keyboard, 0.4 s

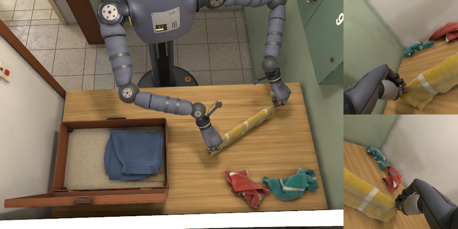R 185 1255 315, 12 98 -18, 54 -22 -81, 0, tips 16 39 125, 22 50 126, 5 51 126, -13 47 121, -28 49 109. L 502 1254 526, 12 98 -18, -54 22 81, 0, tips 16 -40 125, 22 -54 126, 3 -49 126, -12 -46 122, -28 -49 109. Base. Camera 1402, -2 94 35, 100 2 0

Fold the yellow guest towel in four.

R> a8 f22 w14 k1 l1 L> a9 f23 w13 k2 l1
